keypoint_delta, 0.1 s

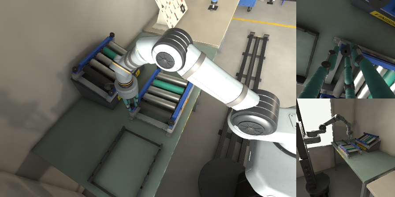R -157 695 483, -7 99 9, -61 -11 79, 35. Base. Camera 799, -8 80 60, 100 10 0

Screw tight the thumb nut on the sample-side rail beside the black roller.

R500494501510499506492500489 B500500500
